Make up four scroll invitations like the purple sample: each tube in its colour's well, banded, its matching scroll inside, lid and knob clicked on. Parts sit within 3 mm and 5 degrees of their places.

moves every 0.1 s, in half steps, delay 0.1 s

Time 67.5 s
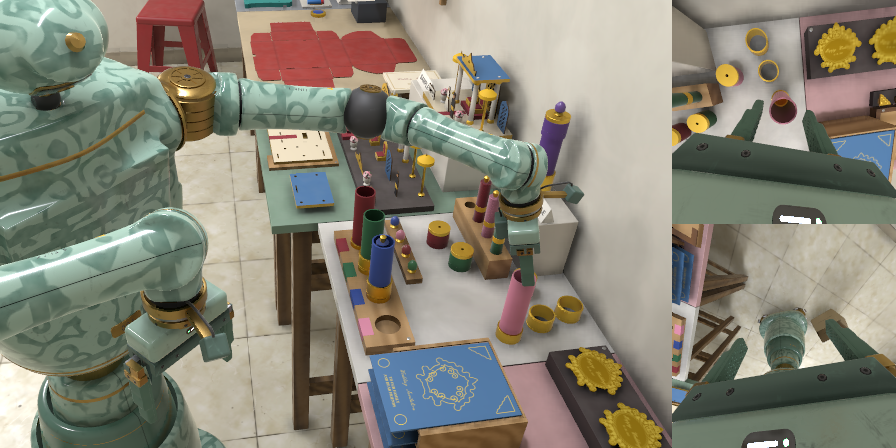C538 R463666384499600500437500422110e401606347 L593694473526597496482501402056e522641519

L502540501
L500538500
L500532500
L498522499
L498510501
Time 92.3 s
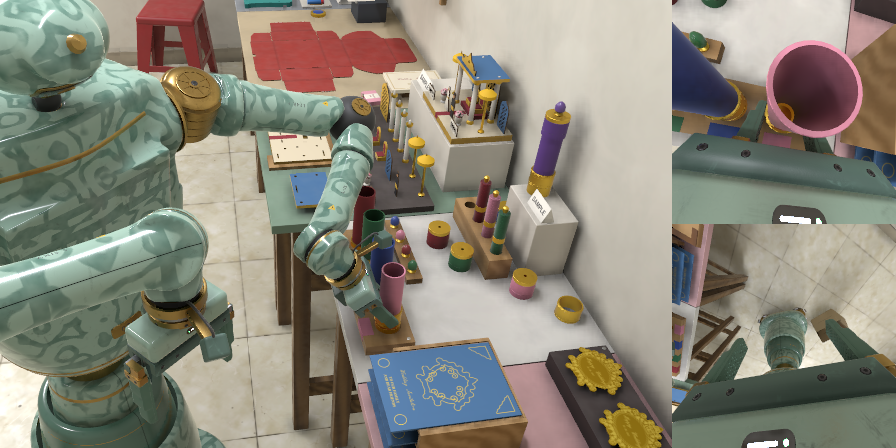C538 R463666384499600500437500422110e401607347 L535721473559580511517501402048e515655534

hold
hold
L499500502500500500510
hold
hold
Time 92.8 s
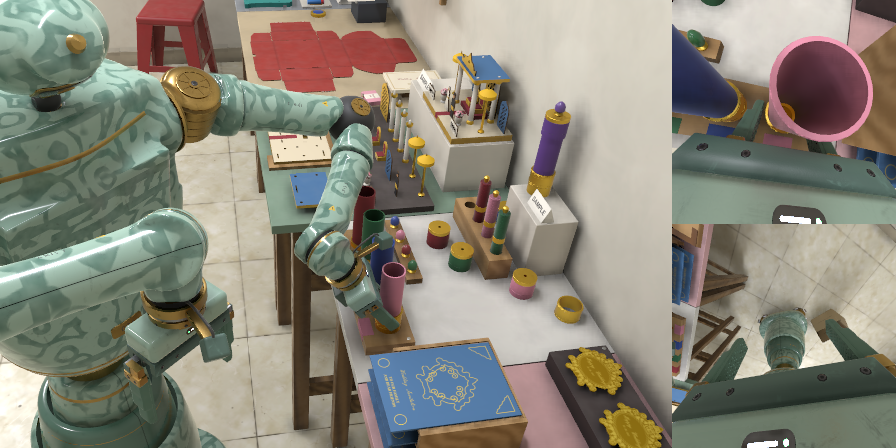C538 R463666384499600500437500422110e401607347 L535722474559580511517501401058e515655535

hold
L498484499
L498460499499500502500
L498432499498500506500
L499408502498500508500
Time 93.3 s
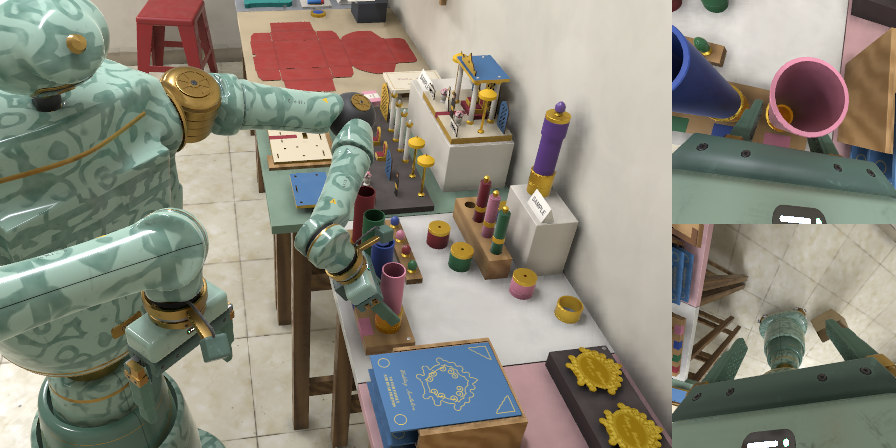C538 R463666384499600500437500422110e401607347 L535716474558581511517501401058e515653536

L498394499499500510500
L498388499499500510500
L505398505499500510494
L515418514500498508500
L534444530500498508492
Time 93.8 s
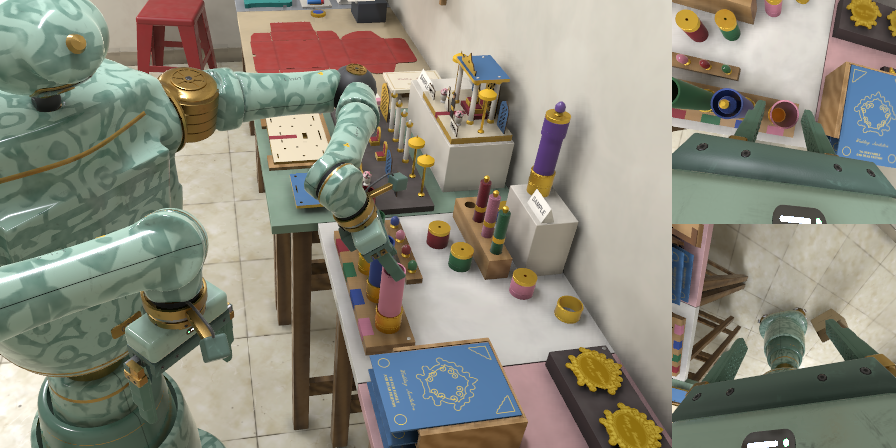C538 R463666384499600500437500422110e401607347 L536690474551585509517501401052e515642540

L557466544499500510500
L573484559497500510490
L583494568497500510500
L587496571497500510492
L585496568497500510500
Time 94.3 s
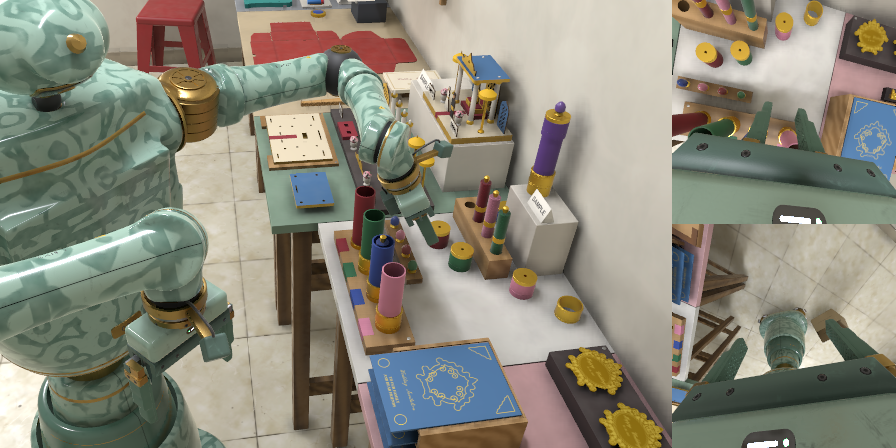C538 R463666384499600500437500422110e401607347 L553684488543590508517501401025e509637551

L585496568497500510500
L587498571499500510500
L589498571500500508500e503492497
L587498569498500508500
L584496566498500508500
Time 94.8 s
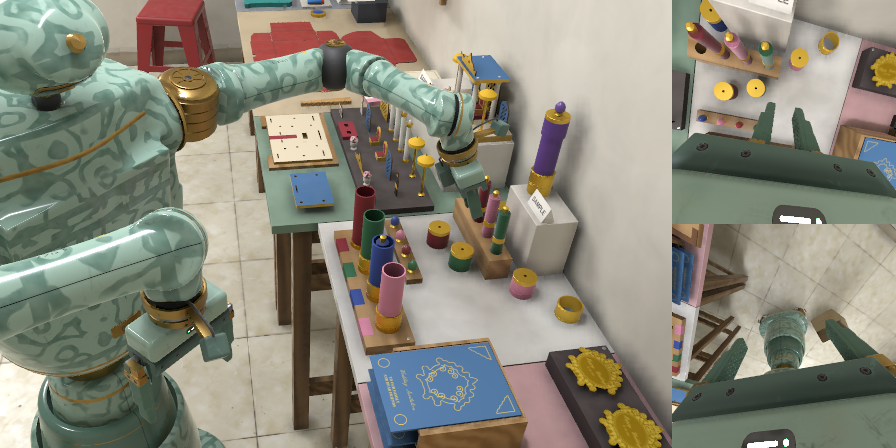C538 R463665384500600500437500422110e401607347 L575683506534594507517501401025e507636555

L579498562498498508500
L563506550498500506500
L545518535501500504500
L524522519501500502500
L511518507
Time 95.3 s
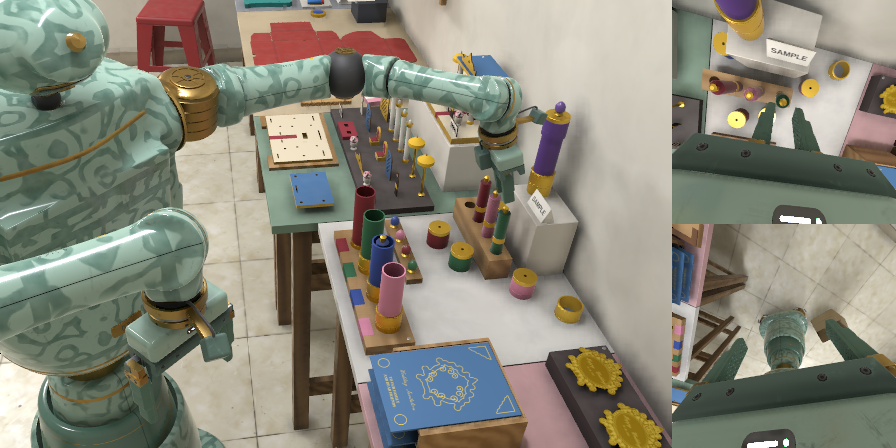C538 R463666384499600500437500422110e401606347 L592686519527596505517500402025e512637548

L502510501
L498504499
hold
hold
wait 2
L502512499
